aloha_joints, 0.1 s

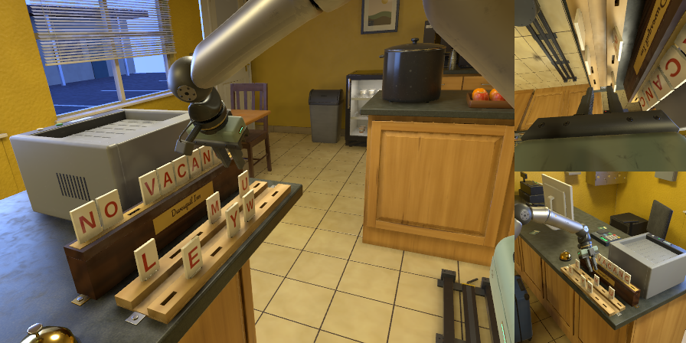R joints -19 39 -17 82 -24 64 107, 636 -39 161, 3 -53 -85, 100 0 3, 24. Torso joints 586. Base. Camera 253 573 405, 44 -83 -35, -89 -45 -7
[-0.331, 0.688, -0.304, 1.426, -0.417, 1.112, 1.864, 0.22, 0.586, 0.000, 0.000, 0.000]

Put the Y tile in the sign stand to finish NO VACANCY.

[-0.400, 0.705, -0.304, 1.504, -0.421, 1.077, 1.953, 0.22, 0.586, 0.000, 0.000, 0.000]
